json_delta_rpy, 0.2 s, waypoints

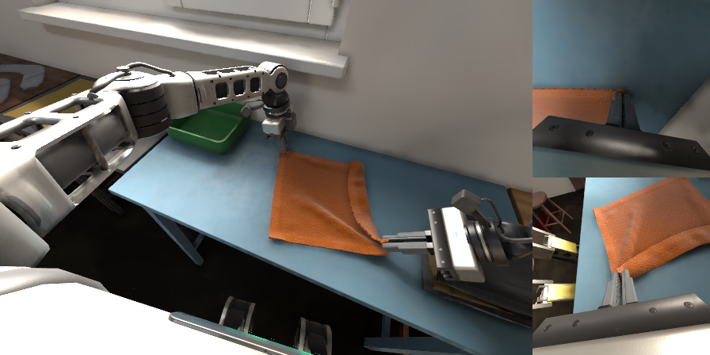R 321 -188 828, 6 71 -71, 100 -9 0, 5. L 566 79 805, -3 -20 -98, 99 -15 0, 2. Base. Head 14 52. Camera 113 18 1232, 60 15 -78, 25 -97 0

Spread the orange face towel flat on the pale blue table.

{"right": {"position": {"x": -1.1, "y": -12.1, "z": -14.9}, "rotation": {"roll": 2.9, "pitch": -0.6, "yaw": 1.5}, "grip": 0.06}, "left": {"position": {"x": 0.1, "y": 0.0, "z": -0.1}, "rotation": {"roll": 0.0, "pitch": 0.0, "yaw": -0.1}, "grip": 0.03}, "base": {"forward": 0.0, "left": -0.1, "turn_left": 0.0}}
